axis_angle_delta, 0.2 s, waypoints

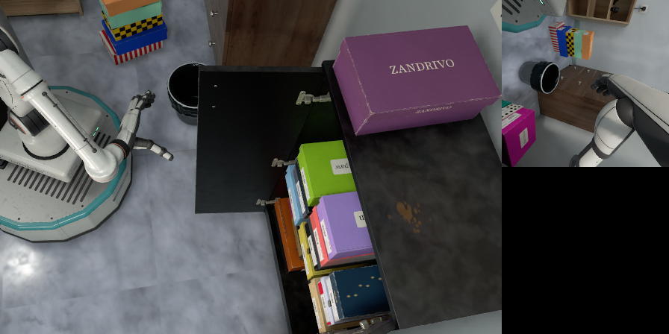R 466 112 583, 66 58 -48, -66 75 -1, 136, tips 21 -42 159, 30 174 158, 6 175 159, -18 175 154, -41 170 127. Base. Camera 831 -551 1983, -3 42 -91, 94 32 12

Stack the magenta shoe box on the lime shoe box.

position: 1.3 1.6 -4.0; rotation: -0.01 0.01 -1.00 2.5; thumb: 0.0 0.0 0.0; ring: 0.0 0.0 0.0; little: 0.0 0.1 -0.1
base: 0.0 0.0 0.0
